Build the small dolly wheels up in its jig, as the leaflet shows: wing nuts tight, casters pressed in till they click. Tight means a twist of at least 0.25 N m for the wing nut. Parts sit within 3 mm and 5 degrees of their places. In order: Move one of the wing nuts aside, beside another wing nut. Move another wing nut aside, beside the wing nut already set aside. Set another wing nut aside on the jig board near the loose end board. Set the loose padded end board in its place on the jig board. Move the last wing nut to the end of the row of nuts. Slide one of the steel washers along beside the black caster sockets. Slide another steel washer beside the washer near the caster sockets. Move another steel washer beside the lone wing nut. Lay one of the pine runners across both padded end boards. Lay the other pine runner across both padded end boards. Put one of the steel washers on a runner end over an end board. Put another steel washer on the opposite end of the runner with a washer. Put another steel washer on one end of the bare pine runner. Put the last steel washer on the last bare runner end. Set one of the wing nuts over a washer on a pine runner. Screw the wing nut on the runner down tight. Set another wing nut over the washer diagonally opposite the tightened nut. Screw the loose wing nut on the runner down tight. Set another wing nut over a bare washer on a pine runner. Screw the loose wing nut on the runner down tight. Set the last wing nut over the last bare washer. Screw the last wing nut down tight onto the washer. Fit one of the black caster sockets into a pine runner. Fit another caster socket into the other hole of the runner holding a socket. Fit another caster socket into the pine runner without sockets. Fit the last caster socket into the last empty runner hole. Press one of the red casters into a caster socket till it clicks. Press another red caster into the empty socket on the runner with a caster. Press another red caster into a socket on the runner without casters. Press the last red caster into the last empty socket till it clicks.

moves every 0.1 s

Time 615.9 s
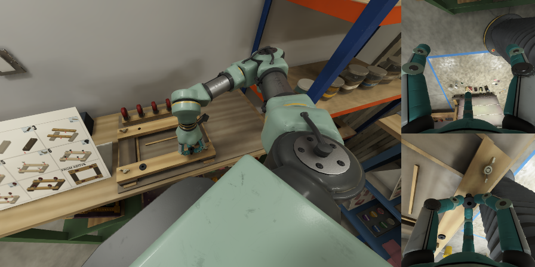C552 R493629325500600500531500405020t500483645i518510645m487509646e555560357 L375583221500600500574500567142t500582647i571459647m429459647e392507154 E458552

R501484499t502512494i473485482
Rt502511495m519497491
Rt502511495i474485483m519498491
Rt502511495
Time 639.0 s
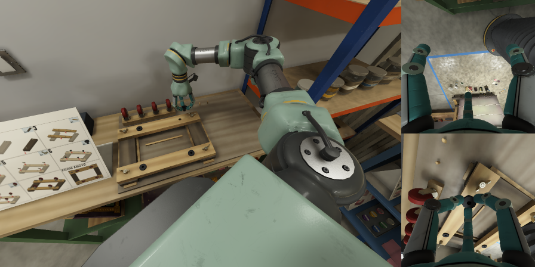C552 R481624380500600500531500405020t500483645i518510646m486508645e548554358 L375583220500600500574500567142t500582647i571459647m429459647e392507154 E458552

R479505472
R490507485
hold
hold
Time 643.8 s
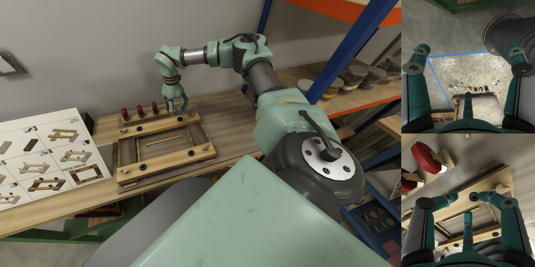C552 R473625380500600500582499442045t500470647i526515647m474515647e540552358 L375583220500600500574500567142t500582647i571459647m429459647e392508154 E458552

R489494515500439500500
R490495516500439501500
R490496515500439501500
R490496515500439501500
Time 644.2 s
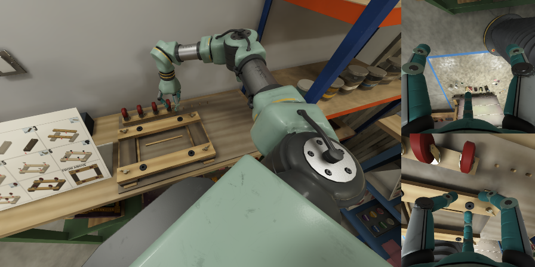C552 R470624385500600499600500503045t500469646i526515647m474515647e534550358 L375583220500600500574500567142t500582647i571459647m429459647e392508153 E458552

R490496515501439500500
R490496515501440500500
R490496515500440500500
R490496514500439500500
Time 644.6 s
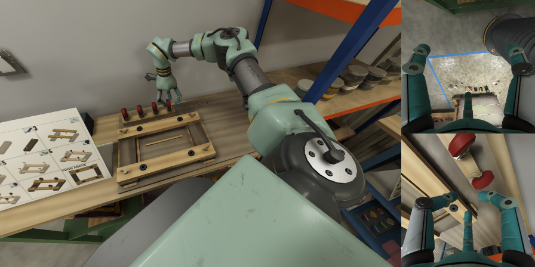C552 R465623391500600500566500575045t500469646i526515647m474515647e526548357 L375583220500600500574500567142t500582647i571459647m429459647e392508153 E458552

R490496514500439500500
R491496514500442501500
R491497513500446500500
R494501510500456500500
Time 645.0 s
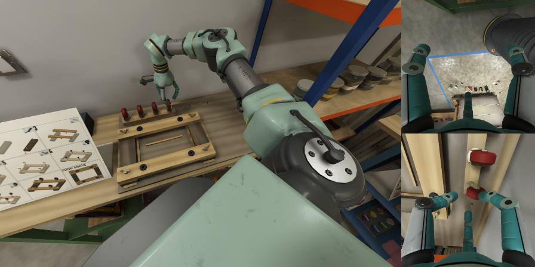C552 R462622396500600500503500600045t500469646i526515647m474515647e519549355 L375583220500600500574500567142t500582647i571459647m429459647e392508153 E458552

R495504507500467500500
R498504503500481500500
R500502501
hold
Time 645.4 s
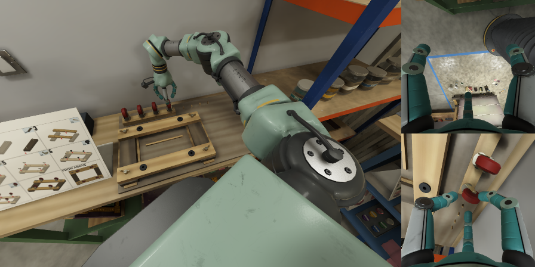C552 R460624398501600500480500598045t500469646i526515647m474515647e515550354 L375583220500600500574500567142t500582647i571459647m429459647e392508153 E458552

hold
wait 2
R502510499
R503521499500499501500
R503526499
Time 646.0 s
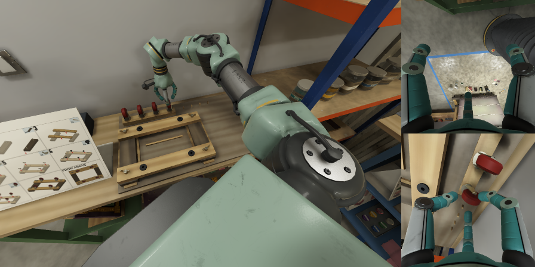C552 R461627398501600500480500598045t500469646i526515647m474515647e514552354 L375583220500600500574500567142t500582647i571459647m429459647e392508153 E458552

R503522499
R502512499
hold
hold
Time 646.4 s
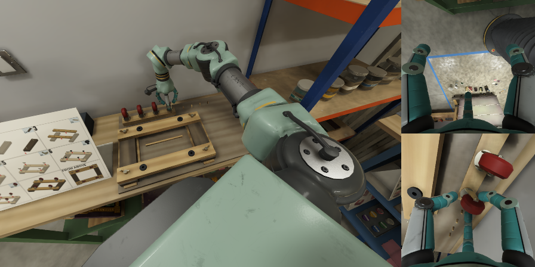C552 R461633398500600500479500598045t500469646i526515647m474515647e514556354 L375583220500600500574500567142t500582647i571459647m429459647e392508153 E458552

Rt500504500i496498500m504498500
Ri495497500m504497500
Rt500504500m504497500
Rt500504500i495497500m504497500
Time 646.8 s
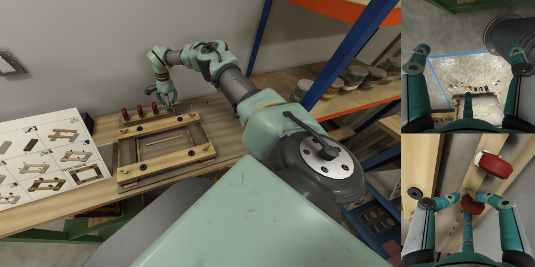C552 R461633398500600500479500598036t500473646i522513647m478513647e514556354 L375583220500600500574500567142t500582647i571459647m429459647e392508153 E458552

Rt500504500i495497500m504497500
Rt500504500i495497500m505498500
Rt500504501i500500499m505498500
Rt500504500i500500499m501500499
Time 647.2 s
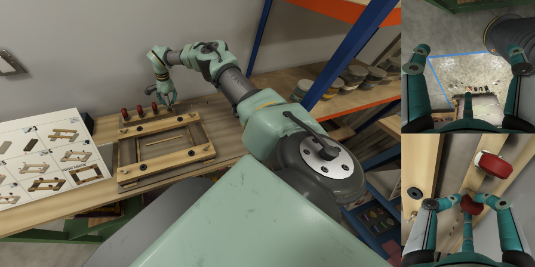C552 R461633398500600500479500598029t500478647i520512647m481511647e514556354 L375583220500600500574500567142t500582647i571459647m429459647e392508153 E458552

Rt500501500i497498499m502499499
Rt500504497i489494496m508495496
Rt500508496i484491494m514492494
Ri486493494
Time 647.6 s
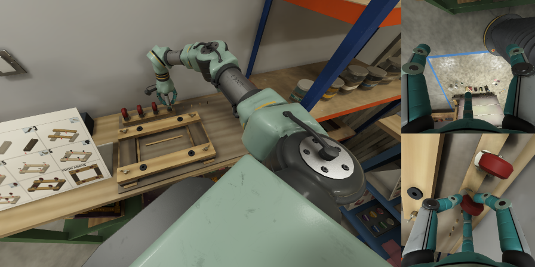C552 R461633398500600500479500598025t500479646i518510647m481509646e514556354 L375583220500600500574500567142t500582647i571459647m429459647e392508153 E458552

Rm513495494
R502493498
R502486499m513495494
R502481499
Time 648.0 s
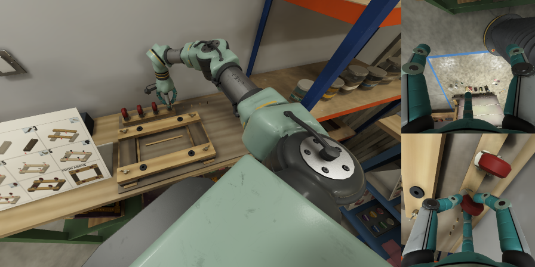C552 R461631398500600500479500598025t500480646i518510647m481509646e515555354 L375583220500600500574500567142t500582647i571459647m429459647e392508153 E458552

R501481499
R501486499t500508497i486494494m514495494
Rt500510496i484493493m516494493
Ri483493492m518493492
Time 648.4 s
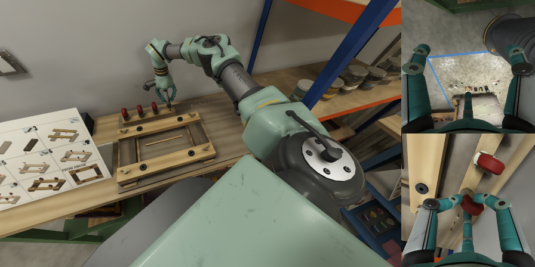C552 R461627398500600500479500598025t500480646i518510647m482510646e515552355 L375583220500600500574500567142t500582647i571459647m429459647e392508153 E458552

Rt500511495i482492491m518492491
hold
R502497498500501500500
R504489494500503500500
R507480487500506500500
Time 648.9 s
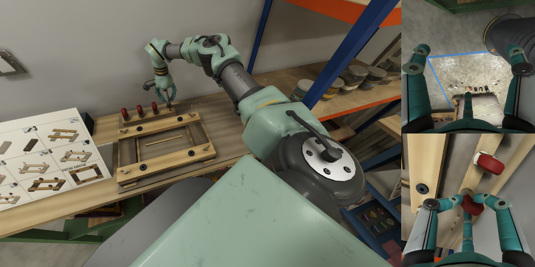C552 R461626397500600500480500598024t500481646i518510647m482510646e516551355 L375583220500600500574500567142t500582647i571459647m429459647e392508153 E458552

R513476474500514500500
R520477461500522500500
R526481448500530500500
R529485440500534500500
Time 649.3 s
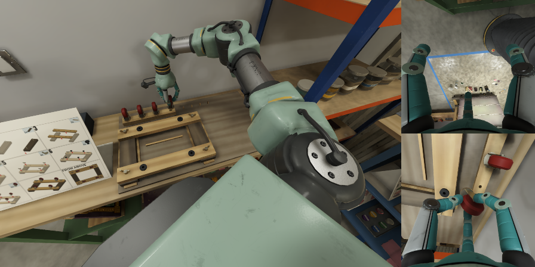C552 R466619386500600500503500600024t500481646i518510647m482510646e530544357 L375583220500600500574500567142t500582647i571459647m429459647e392508153 E458552

R531490435500537500500i481493491m519493491
R531494433499538500500
R531497433499539500500
R532499432499539500500
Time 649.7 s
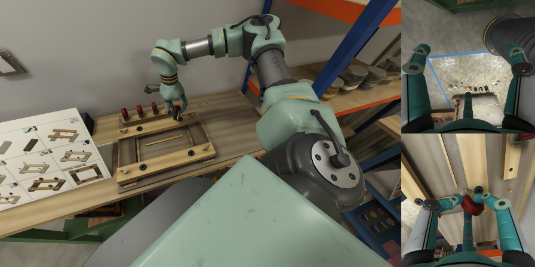C552 R477616363500600501546500589024t500481645i518510647m482510647e546542357 L375583220500600500574500567142t500582647i571459647m429459647e391508153 E458552

R532500432499540500500
R532500433499539500500
R530500436499537500500
R528500441499534500500
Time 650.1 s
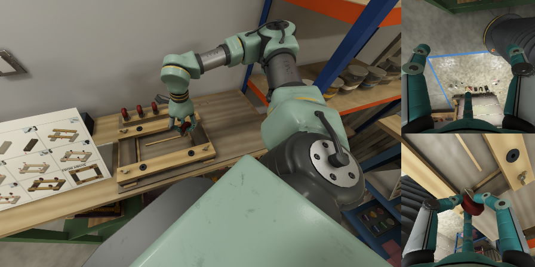C552 R487617340499600501581500558024t500481645i518510647m482510647e555545357 L375583220500600500574500567142t500582647i571459647m429459647e391508154 E458552

R523500451499529499500
R518500464499522499500
R511499479500513499500
R506499490500506500500
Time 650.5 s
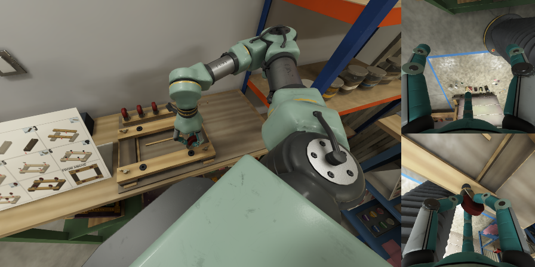C552 R494617326500600500594500533024t500481645i518510647m482510647e556547357 L375583221500600500574500567142t500582647i571459647m429459647e391508154 E458552

hold
R501499499
Ri480494491m519493491
hold
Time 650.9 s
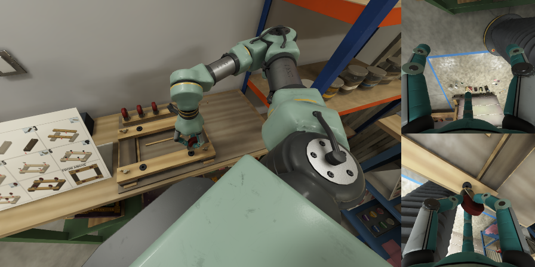C552 R494617325500600500595500531024t500481645i518510647m482510647e556548357 L375583221500600500574500567142t500582647i571459647m429459647e391507154 E458552

hold
hold
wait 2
R500506500500502500500
R500513500t500509496m520494490
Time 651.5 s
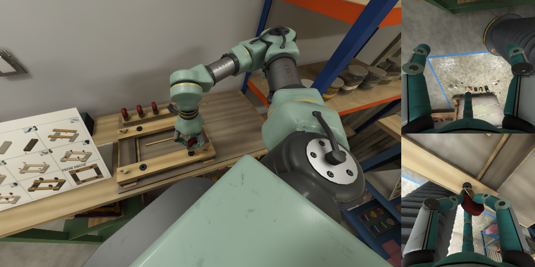C552 R494617326500600500595500531024t500481645i518511647m482510647e556548357 L375583221500600500574500567142t500582647i571459647m429459647e391508154 E458552

R500516500500502500500
R501514500
R501508500
hold
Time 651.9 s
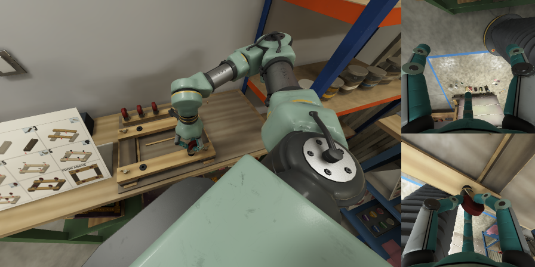C552 R494623326500600500596500529024t500481645i518511647m482510647e555551357 L375583221500600500574500567142t500582647i571459647m429459647e391508154 E458552

hold
hold
R500505499
R499512498
R498518498
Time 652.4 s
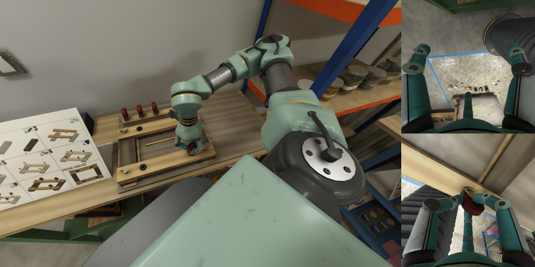C552 R494625326500600500596500529024t500481645i518511647m482510647e555552357 L375583221500600500574500567142t500582647i571459647m429459647e391508154 E458552

R496519498
R496518498t500507497
R497521498
R499519500t500502500i480496491m519495492
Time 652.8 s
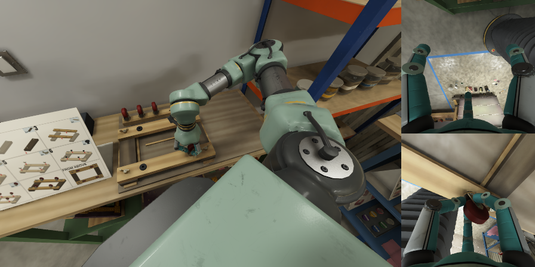C552 R492631325500600500596499529019t500488643i518508646m482509645e552556358 L375583221500600500574500567142t500582647i571459647m429459647e391508154 E458552

R500517500t500500501i479497491
R501515500t500502499i483493492m517492493
R501516499t500503498
R501516500m517493493
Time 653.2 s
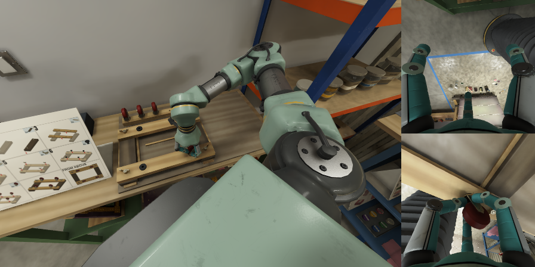C552 R492633326501600501596499529016t500490642i518506644m482506644e551558358 L375583221500600500574500567142t500582647i571459647m429459647e390508155 E458552

R499515500
hold
hold
R499508499499500501500
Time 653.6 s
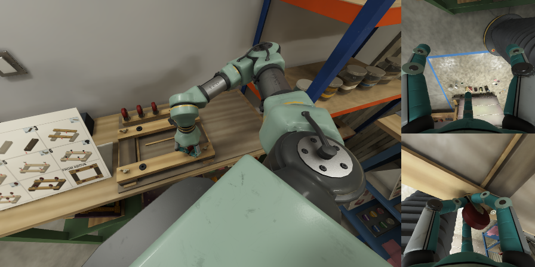C552 R492633326501600501596499529016t500490642i518505643m482506643e551558358 L374583221500600500574500567142t500582647i571459647m429459647e390508155 E458552

R499503499
R499497499
R499493499
R499493499
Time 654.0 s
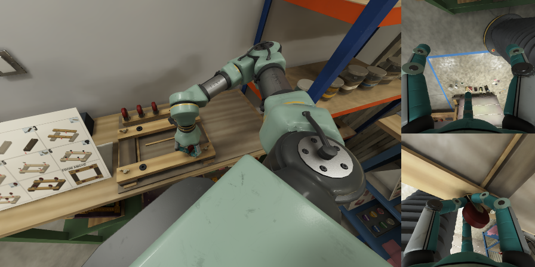C552 R492632325501600500596499529017t500489642i517506645m481507645e552557357 L375583221500600500574500567142t500582647i571459647m429459647e391507154 E458552

Rm518494492
hold
Ri484494492
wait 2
R499498499
R499499499t500501499i487496494m514495494
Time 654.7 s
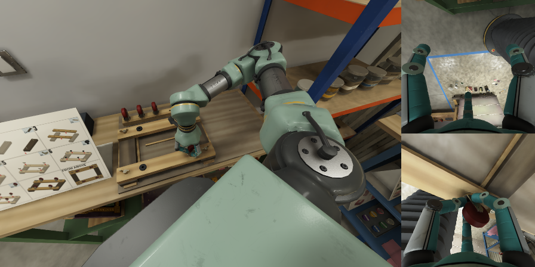C552 R492632325501600500596499529017t500489642i518506646m481507646e552557357 L375583221500600500574500567142t500582647i571459647m429459647e391507154 E458552

R499500499t500501500i496499498m505498498
Rt500499500i501500500m499500500
Rt500498500i502501500m498501500
Rt500496500i502501500m497502500
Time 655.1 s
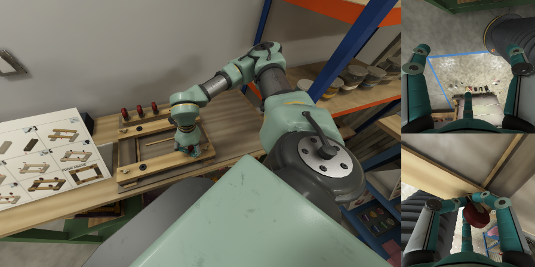C552 R492632325500600500596500529021t500488642i520507646m479507646e552557357 L375583221500600500574500567142t500582647i571459647m429459647e391508154 E458552

Rt500495501i503502500m497502500
Rt500487502i507506500m493507500
Rt500487503i506507500m495506500
Rt500489503i505506501
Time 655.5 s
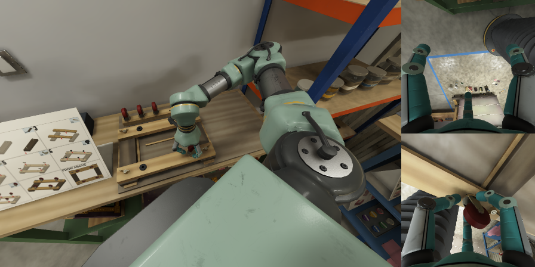C552 R492632325500600500596500529040t500474645i525512646m473513646e552557357 L375583221500600500574500567142t500582647i571459647m429459647e391508154 E458552

Rt500494503i502504501m499503501
R501497500t500496502
R501487500
R501475500t500499500
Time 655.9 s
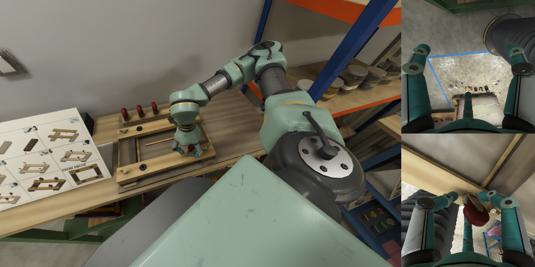C552 R492630325500600500596500529046t500470647i527515647m473516647e552557357 L375583221500600500574500567142t500582647i571459647m429459647e391508154 E458552

R501465499
R499460502500498500500
R492460511500493500500
R482463524500486500500
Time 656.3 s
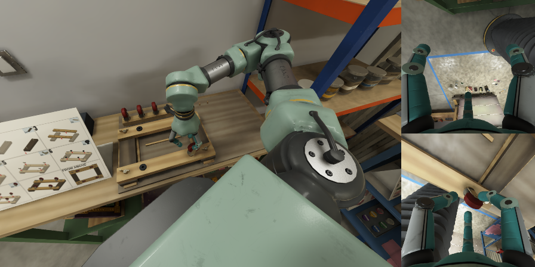C552 R490617327500600500594500533046t500469647i527515647m473516647e553549357 L375583221500600500574500567142t500582647i571459647m429459647e391508154 E458552

R470478541500476500500
R460493554500468500500
R454505563500463500500
R453510565500462500500
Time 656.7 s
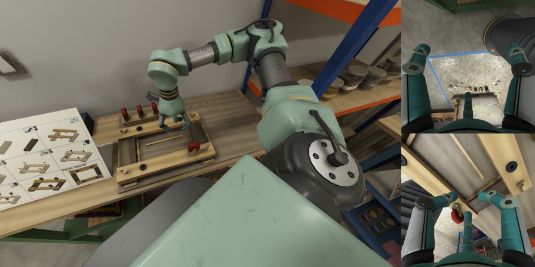C552 R476615346501600499575500566046t500469647i527515647m473516647e546544358 L375583221500600500574500567142t500582647i571459647m429459647e391508154 E458552

R453511565500461501500
R453512564501461501500
R454512563501462501500
R456511560501464501500
